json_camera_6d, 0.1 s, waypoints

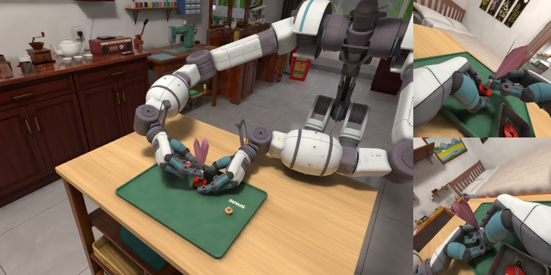R -28 98 790, 86 51 8, -22 50 -83, 0, tips 23 44 153, 24 74 154, 9 56 79. L -13 144 813, -90 42 12, -12 -49 86, 20, tips 25 -29 153, 24 -84 155, 9 -56 78. Camera 548, 3 -87 -50
{"right": {"position": [-0.028, 0.098, 0.790], "rotation": [0.462, -0.700, -0.545, -0.219, 0.505, -0.835], "gripper": 0.000, "thumb": [0.023, 0.044, 0.153], "index": [0.024, 0.074, 0.154], "middle": [0.009, 0.056, 0.079]}, "left": {"position": [-0.013, 0.144, 0.813], "rotation": [-0.417, -0.765, -0.491, -0.116, -0.491, 0.863], "gripper": 0.020, "thumb": [0.025, -0.029, 0.153], "index": [0.024, -0.084, 0.155], "middle": [0.009, -0.056, 0.078]}}

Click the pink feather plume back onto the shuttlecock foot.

{"right": {"position": [-0.030, 0.098, 0.790], "rotation": [0.462, -0.697, -0.548, -0.221, 0.508, -0.833], "gripper": 0.000, "thumb": [0.023, 0.058, 0.148], "index": [0.026, 0.061, 0.150], "middle": [0.009, 0.056, 0.079]}, "left": {"position": [-0.013, 0.151, 0.817], "rotation": [-0.432, -0.756, -0.491, -0.113, -0.495, 0.861], "gripper": 0.005, "thumb": [0.029, -0.076, 0.134], "index": [0.032, -0.038, 0.133], "middle": [0.009, -0.056, 0.078]}}
